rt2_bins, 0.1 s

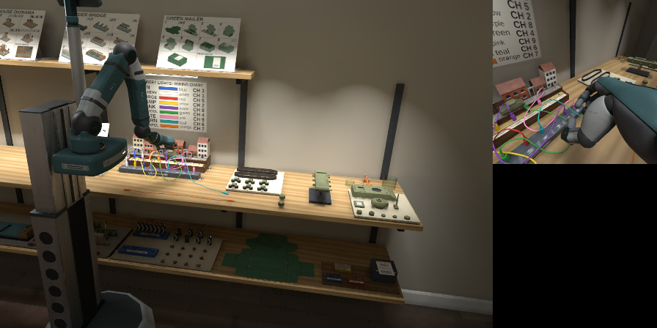R 230 434 192, -25 59 -77, 91 42 3, 12, tips 17 27 106, 17 66 108, 6 43 74. Base. Camera 903 -1371 822, -13 93 -35, 99 15 4

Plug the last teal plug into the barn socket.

0 138 128 124 124 125 128 222 128 128 128 128 128 128 128 128 128 128 128 128
